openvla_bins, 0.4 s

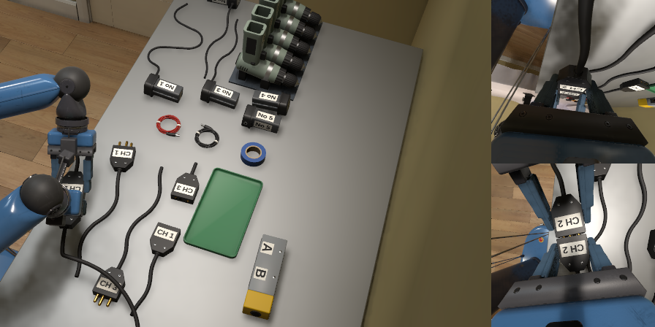R -381 94 1381, -7 17 98, 100 6 6, 54. L -381 48 1418, -6 97 25, 100 5 7, 55. Camera 1273, 8 -59 -80

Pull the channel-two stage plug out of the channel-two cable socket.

128 134 123 129 128 128 119 128 129 126 125 127 128 122
